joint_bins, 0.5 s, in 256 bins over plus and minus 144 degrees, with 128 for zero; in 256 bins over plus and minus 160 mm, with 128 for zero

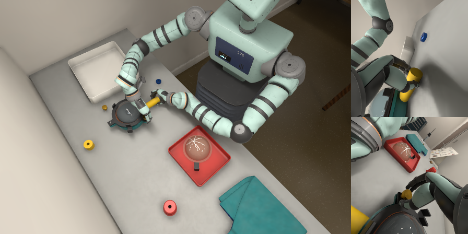R joints 55 47 -28 95 113 -95 -7, 533 -156 87, 0 -1 -100, 21 98 -1, 32, tips 12 17 105, 18 62 106, 4 62 106. L joints 78 17 -83 94 38 -28 21, 412 -213 23, 36 -39 -84, 18 92 -35, 25, tips 13 -21 104, 18 -59 106, 5 -58 105. Torso joints 196. Base. Camera 816 268 979, -37 -31 -88, -66 75 1

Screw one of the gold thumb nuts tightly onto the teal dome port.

137 123 123 112 149 107 107 101 128 128 128 128 128 128 128 128 128 128 128 128 128 128 128 128 33 128 128 128 128 128 128 128 128 128 129 128 128 128
